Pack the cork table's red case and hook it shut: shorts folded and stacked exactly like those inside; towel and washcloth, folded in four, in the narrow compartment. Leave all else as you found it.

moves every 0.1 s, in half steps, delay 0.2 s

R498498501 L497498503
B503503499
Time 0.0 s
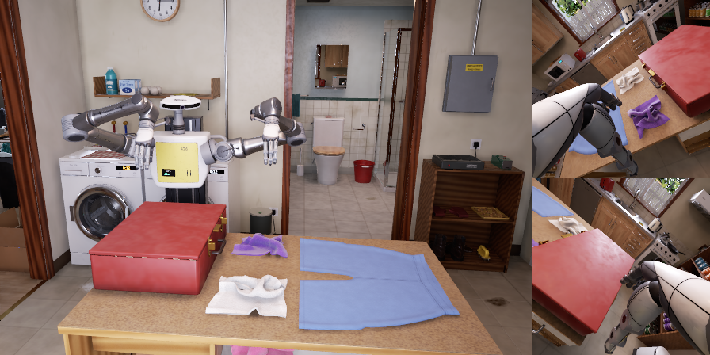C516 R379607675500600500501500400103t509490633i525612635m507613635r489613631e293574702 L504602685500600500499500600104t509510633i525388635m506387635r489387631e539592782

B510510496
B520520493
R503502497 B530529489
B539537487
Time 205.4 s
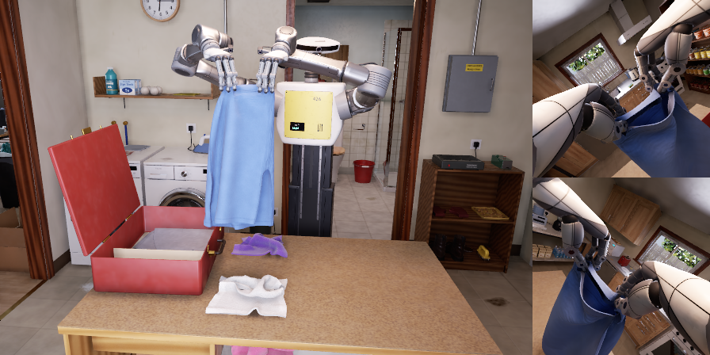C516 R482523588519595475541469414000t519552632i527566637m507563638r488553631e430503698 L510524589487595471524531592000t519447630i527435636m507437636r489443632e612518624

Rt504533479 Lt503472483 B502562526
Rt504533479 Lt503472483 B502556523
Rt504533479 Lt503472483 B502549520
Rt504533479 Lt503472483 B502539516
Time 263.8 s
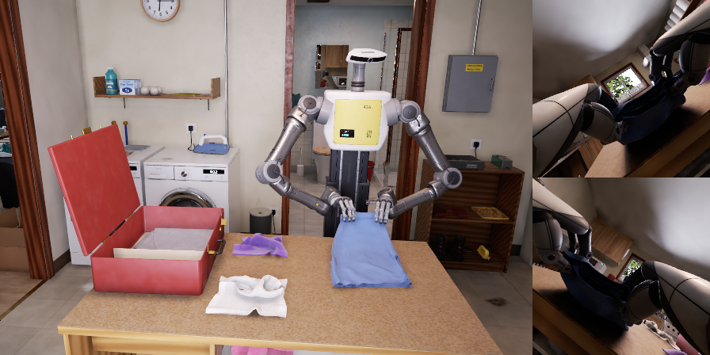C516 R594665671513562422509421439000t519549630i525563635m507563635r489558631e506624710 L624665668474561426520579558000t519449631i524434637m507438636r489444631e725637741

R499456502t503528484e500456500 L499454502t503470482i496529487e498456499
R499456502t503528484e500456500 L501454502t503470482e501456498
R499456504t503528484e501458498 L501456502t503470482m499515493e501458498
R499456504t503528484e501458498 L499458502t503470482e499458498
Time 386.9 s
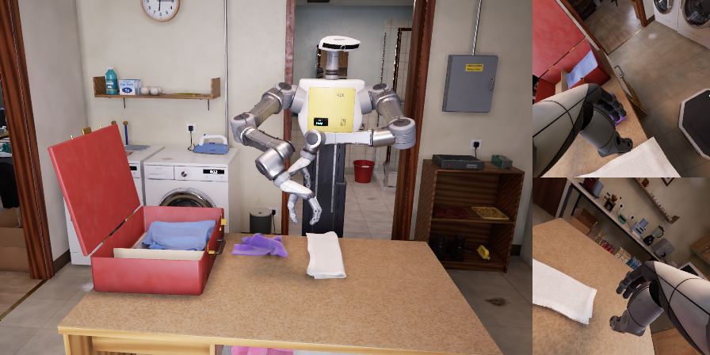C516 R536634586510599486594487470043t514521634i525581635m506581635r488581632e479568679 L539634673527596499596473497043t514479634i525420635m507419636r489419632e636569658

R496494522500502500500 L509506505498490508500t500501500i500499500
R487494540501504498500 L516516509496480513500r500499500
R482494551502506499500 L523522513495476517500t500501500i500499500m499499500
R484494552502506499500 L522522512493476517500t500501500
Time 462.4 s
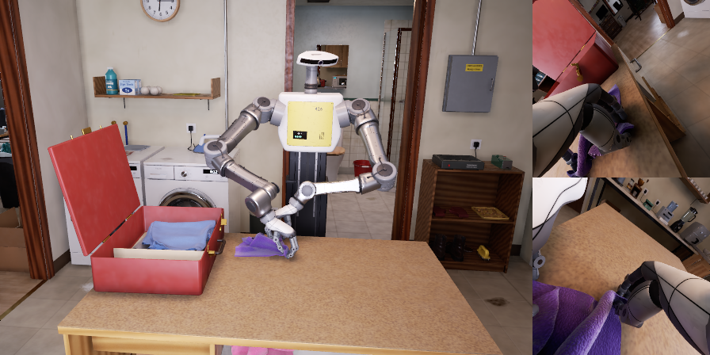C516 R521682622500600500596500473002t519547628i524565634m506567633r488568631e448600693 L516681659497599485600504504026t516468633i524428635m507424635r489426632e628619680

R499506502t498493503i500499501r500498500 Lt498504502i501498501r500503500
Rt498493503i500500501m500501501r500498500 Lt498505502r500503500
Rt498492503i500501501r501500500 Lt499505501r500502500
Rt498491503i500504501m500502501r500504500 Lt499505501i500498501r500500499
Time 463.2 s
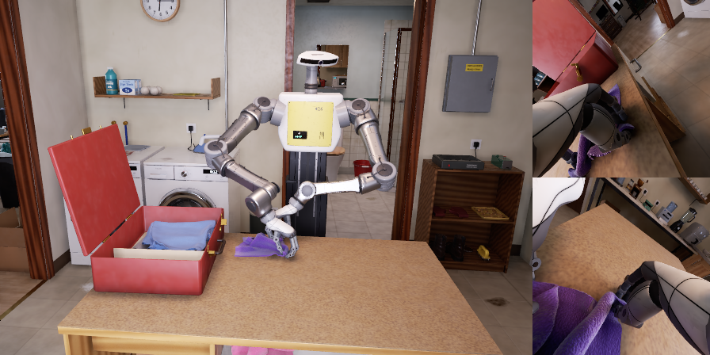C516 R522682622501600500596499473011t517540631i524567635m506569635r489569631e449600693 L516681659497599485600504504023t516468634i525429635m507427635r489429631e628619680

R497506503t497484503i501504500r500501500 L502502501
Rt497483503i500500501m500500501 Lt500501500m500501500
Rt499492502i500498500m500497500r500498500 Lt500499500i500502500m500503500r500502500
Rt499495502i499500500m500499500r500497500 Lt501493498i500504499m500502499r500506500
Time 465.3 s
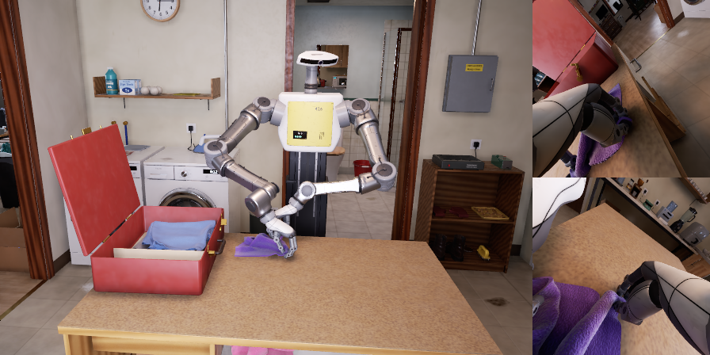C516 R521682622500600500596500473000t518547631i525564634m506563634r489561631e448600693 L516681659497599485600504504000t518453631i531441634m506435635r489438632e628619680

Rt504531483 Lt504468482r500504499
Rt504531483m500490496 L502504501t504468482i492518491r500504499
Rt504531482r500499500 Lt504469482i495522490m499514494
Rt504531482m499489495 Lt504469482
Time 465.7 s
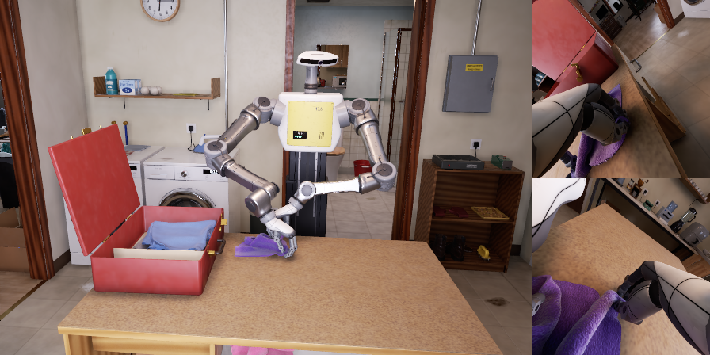C516 R521682622500600500596500473000t518548631i524564635m507563634r489560631e448600693 L516681659497599485600504504000t519451631i525439635m506436635r489441632e628619680

Rt504531482i497477490 Lt504469482
Rt504531482 Lt504468482r500502500
R501502502t504531482 L504500501t504468481
R501494502t504531482 L506492502t504468481i495523489r500502500
R502486501t504531482 L508486502t504468481m501514494
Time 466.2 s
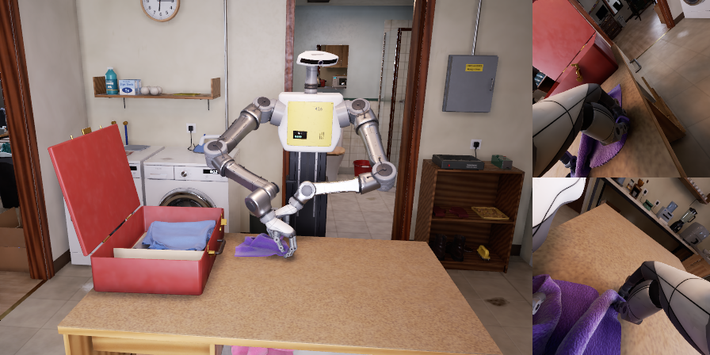C516 R521682622500600500596500473000t518547631i520565634m505561634r489559631e448600693 L516681659497599485600504504000t519451631i525439635m505436635r488441632e628619680

R502480501t504531482 L507480504t504468481
R502476501t504531482 L504478507t504468481r500501500
R501476502t504531482 L504478507t504468481
R501478502t504531482 L505480505t504468481m499514493
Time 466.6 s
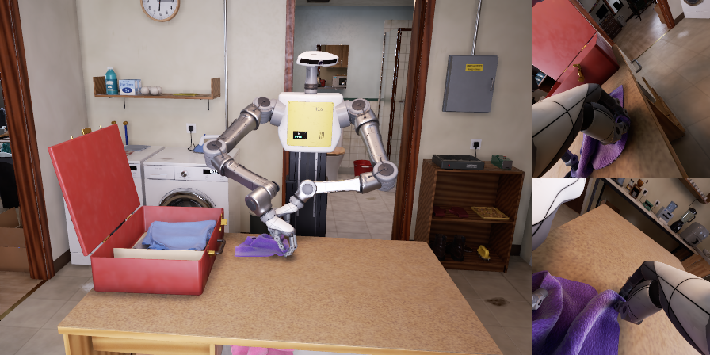C516 R521680622500600500596500473000t518547631i519565635m505561634r489559631e448599693 L517679659497599486600504504000t519451631i528440635m506437635r488443632e629618680

R502480501t504531482 L505480505t504468481
R504480501t504531482 L505480505t504468481r500501499
R504476501t504531482 L507478506t504468481
R504472501499498502500t504531482 L506472508502500499500t504468481
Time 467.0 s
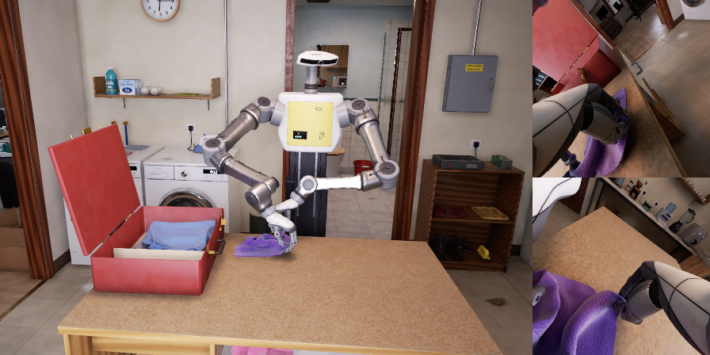C516 R521675622500600500596500473000t518547631i519565635m505561634r489559631e446596692 L518674660497599486600503504000t519450631i528440635m506437635r488444632e631616679

R502466499t504531482 L509468511t504468481
R504462499500498500500t504531482 L511464511504502499500t504468481
R506460502t504531482 L515462513504504499500t504468481
R506460502t504531482 L515460514504504499500t504468481
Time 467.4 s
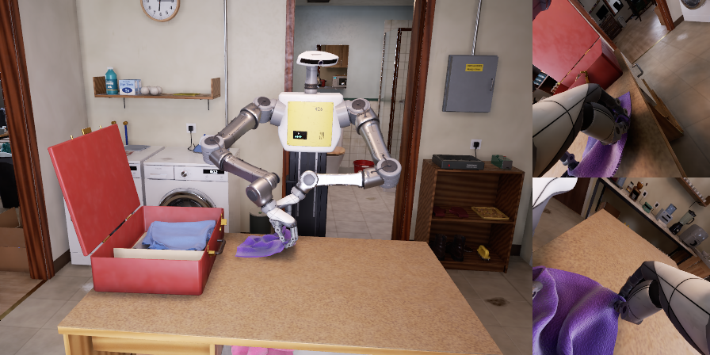C516 R522669621499600500596501474000t518547631i519565635m505560634r489559631e445593692 L519669662498599487600503504000t519450631i528440635m506437635r488444631e633613677

R504458499500498500500t504531482 L515460514505502497500t504468481
R504458499t504531482 L515462514505502497500t504468481
R506458500t504531482e501474488 L515460514505502497500t504468481
R506460500502498501500t504531482 L515460514504502499500t504468481
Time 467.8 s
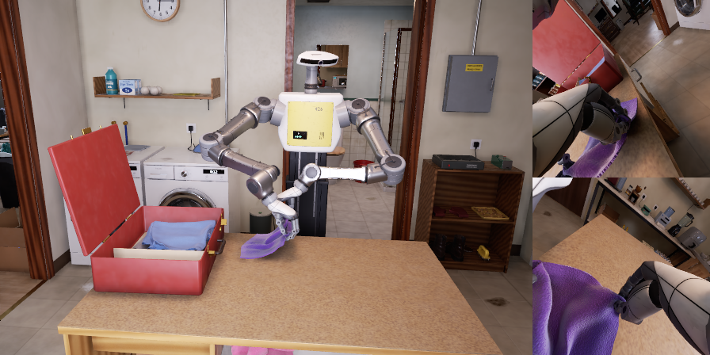C516 R522661621500600500597500475000t518547631i519565635m505560634r489559631e444589691 L522661664498600490600502502000t519450631i528440635m506437635r488444631e636608674

R506458500t504531482 L515460514504502499500t504468481
R504460501500498500500t504531482 L513460512504504499500t504468481
R504458499t504531482 L513460512505504497500t504468481
R504458499t504531482 L511460511t504468481
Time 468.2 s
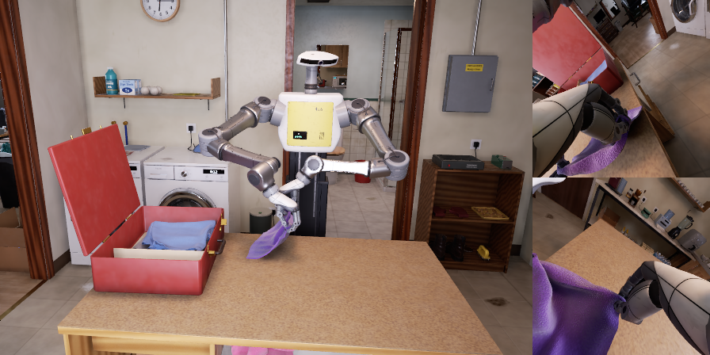C516 R524653621500600500597501476000t518547631i519565635m505560634r489559631e443584689 L525653667499600493600501500000t519450631i528440635m506437635r488444631e638602672

R504460499500498500500t504531482 L509460511502500499500t504468481
R502460499t504531482 L510460509502500499500t504468481
R504460499t504531482 L509460507t504468481
R502460501t504531482 L507460506502502501500t504468481
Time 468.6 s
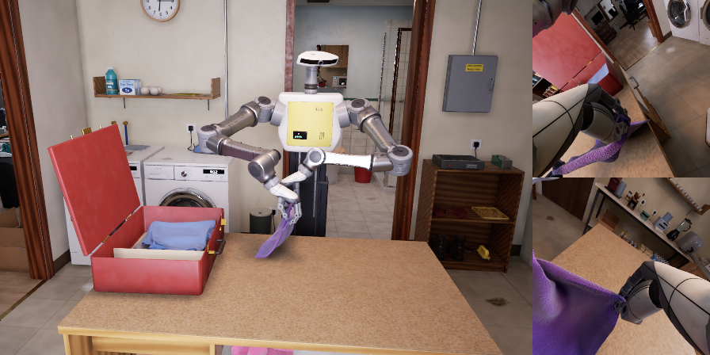C516 R524645620500600500597500477000t518547631i519565635m505560634r489559631e442580689 L527645669500600495600500499000t519451631i528440635m506437635r488444631e640597670

R502460501500498500500t504531482 L506462508504502501500t504468481
R502458499t504531482 L506462508t504468481
R502458499t504531482 L506460508502500499500t504468481
R502460499t504531482 L506460508502500499500t504468481r500501500
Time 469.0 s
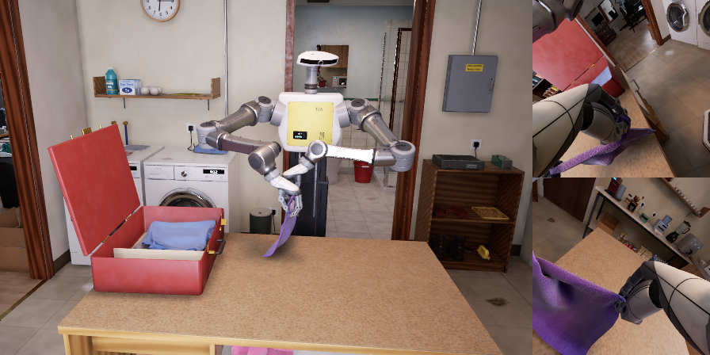C516 R524637620500600500598500478000t518547631i519565635m505560634r489559631e442576688 L528637670500600497600500498000t519451631i528440635m506437635r488444631e641592668

R503460497500498500500t504531482e507476491 L506460508t504468481
R503460497t504531482 L506462508504500501500t504468481
R501458496t504531482 L506460508t504468481
R501458496500500500500t504531482 L508462510t504468481
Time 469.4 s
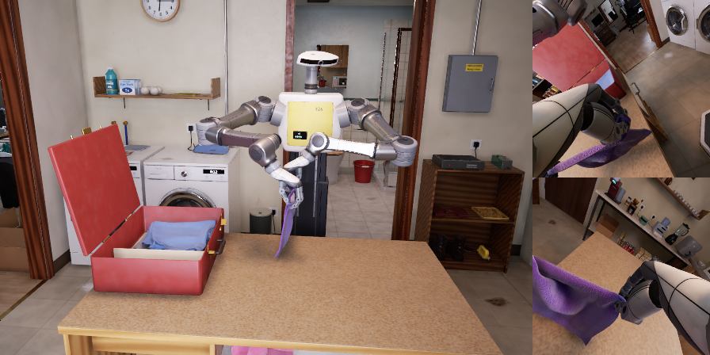C516 R525631619500600500598500479000t518548631i519565635m505560634r489559631e442573687 L529630671500600498600500498000t519451631i528440635m506437635r488443632e642587666

R501458496t504531482 L508460510502502499500t504468481
R501468498500498500500t504531482 L506468510t504468481
R501480498t504531482 L502484509t504468481
Rt504531482 Lt504468481
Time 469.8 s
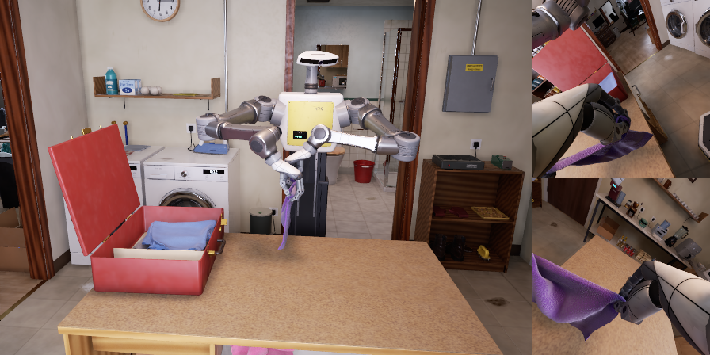C516 R525622619500600500598500480000t518548631i519565635m505560634r489559631e442568687 L531621671500600499600500497000t519451631i528440635m506437635r488443632e643580665

Rt504531482 Lt504468481
Rt504531482 Lt504468481
Rt504531482 Lt504468481
Rt504531482 Lt504468481
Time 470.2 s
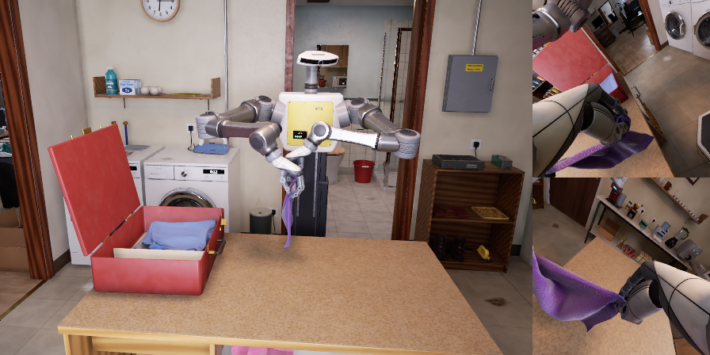C516 R525621619500600501598500481000t518548631i519565635m505560634r489559631e442568686 L531620671500600499600500497000t519451631i528440635m506437635r488443632e643580665

Rt504531482 Lt504468481
Rt504531482 Lt504468481
Rt504531482 Lt504468481
Rt504531482 Lt504468481
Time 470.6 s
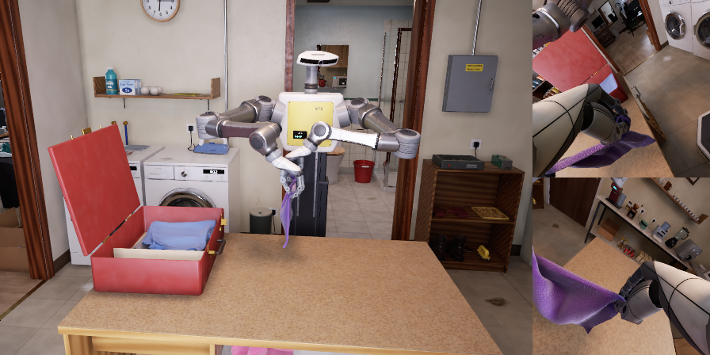C516 R525621619500600501598500481000t518548631i519565635m505560634r489559631e442568686 L531620671500600499600500497000t519451631i528440635m506437635r488443632e643580665

Rt504531482 Lt504468481
Rt504531482 Lt504468481
Rt504531482 Lt504468481
Rt504531482 Lt504468481
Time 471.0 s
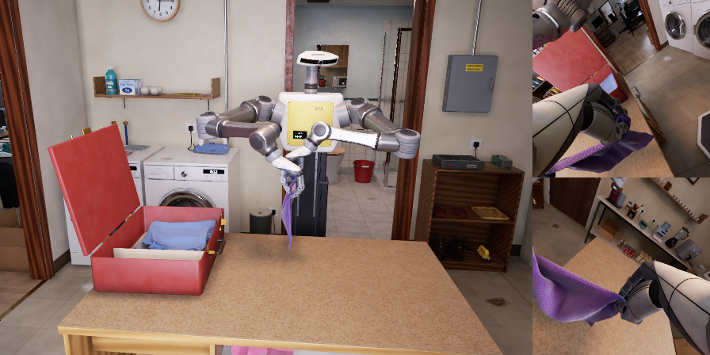C516 R525621619500600501598500481000t518548631i519565635m505560634r489559631e442568686 L531620671500600499600500497000t519451631i528440635m506437635r488443632e643580665

Rt504531482 Lt504468481
Rt504531482 Lt504468481
Rt504531482 Lt504468481
Rt504531482 Lt504468481
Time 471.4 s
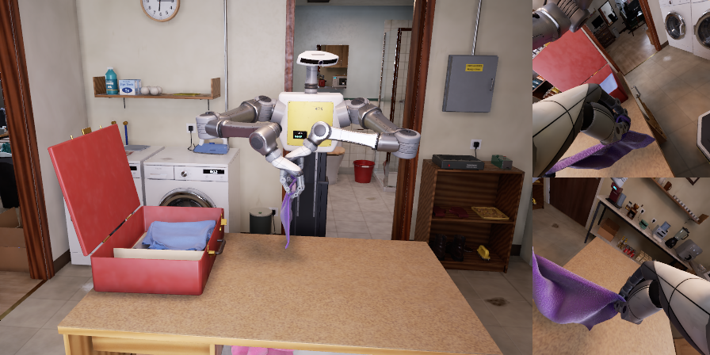C516 R525621619500600501598500481000t518548631i519565635m505560634r489559631e442568686 L531620671500600499600500497000t519451631i528440635m506437635r488443632e643580665

Rt504531482 Lt504468481
Rt504531482 Lt504468481
Rt504531482 Lt504468481
Rt504531482 Lt504468481
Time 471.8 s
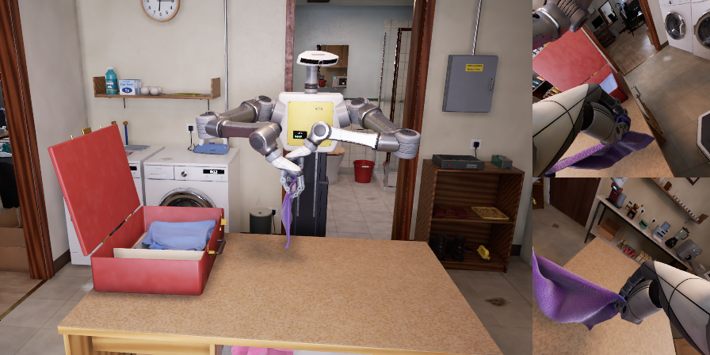C516 R525621619500600501598500481000t518548631i519565635m505560634r489559631e442568686 L531620671500600499600500497000t519451631i528440635m506437635r488443632e643580665

Rt504531482 Lt504468481
Rt504531482 Lt504468481
Rt504531482 Lt504468481
Rt504531482 Lt504468481
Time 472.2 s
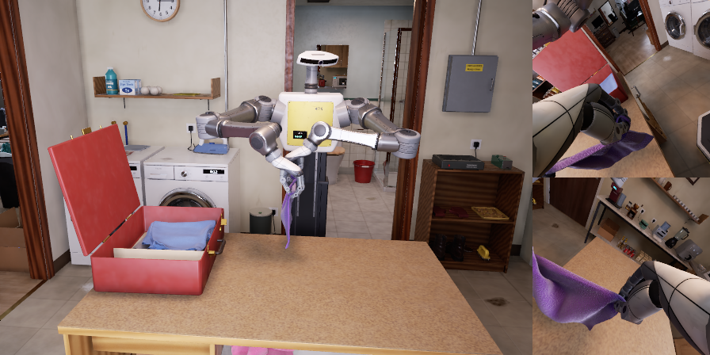C516 R525621619500600501598500481000t518548631i519565635m505560634r489559631e442568686 L531620671500600499600500497000t519451631i528440635m506437635r488443632e643580665

Rt504531482 Lt504468481
Rt504531482 Lt504468481
Rt504531482 Lt504468481
Rt504531482 Lt504468481
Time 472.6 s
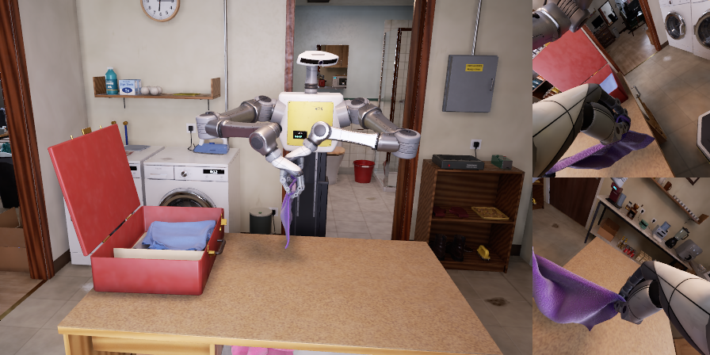C516 R525621619500600501598500481000t518548631i519565635m505560634r489559631e442568686 L531620671500600499600500497000t519451631i528440635m506437635r488443632e643580665

Rt504531482 Lt504468481
Rt504531482 Lt504468481
Rt504531482 Lt504468481
Rt504531482 Lt504468481
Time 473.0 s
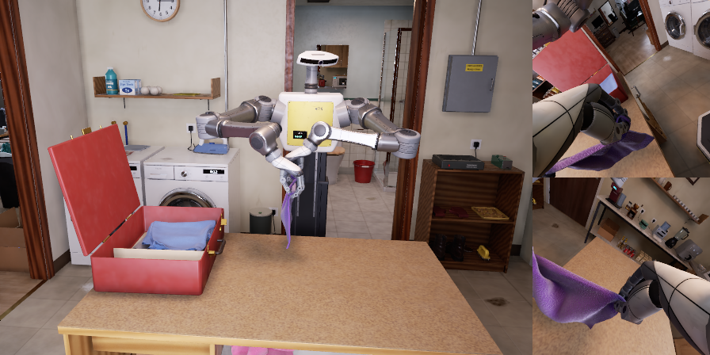C516 R525621619500600501598500481000t518548631i519565635m505560634r489559631e442568686 L531620671500600499600500497000t519451631i528440635m506437635r488443632e643580665

Rt504531482 Lt504468481
Rt504531482 Lt504468481
Rt504531482 Lt504468481
Rt504531482 Lt504468481
R499498496t504531482 L500500506t504468481
R492498490t504531482 L494502498502498501500t504468481
R484498483t504531482 L486502490t504468481
R479500480498502499500t504531482 L481504484502498501500t504468481
R481502478t504531482 L481504484502498501500t504468481
